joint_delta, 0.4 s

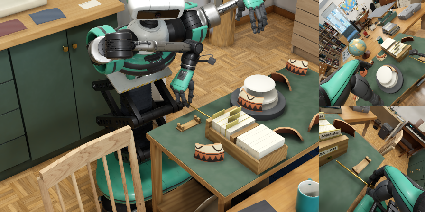R joints 141 14 -106 117 -74 96 -9, 408 -8 47, 4 19 -98, 29 -94 -17, 10, tips 16 35 123, 24 59 125, 6 61 125, -10 43 56, -22 42 51. L joints 155 69 -80 113 103 -104 43, 427 252 323, 0 0 -100, -100 8 0, 96, tips 15 12 123, 21 -106 124, 4 -106 125, -13 -107 122, -28 -104 102. Torso joints 106. Base. Camera 1819 -1005 1235, -70 43 -57, 53 85 -2

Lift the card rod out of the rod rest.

R486453505441534504575490t502517494i498491497m500492496r500500500l501500500 B500500500
